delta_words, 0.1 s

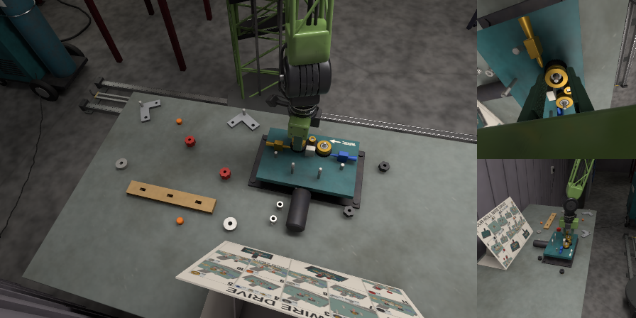R 94 721 504, 0 100 0, 27 0 96, 36. Base. Camera 1648, -8 84 54, 100 10 0

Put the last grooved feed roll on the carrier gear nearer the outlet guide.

R right 1 down 6 close 12 B500500500
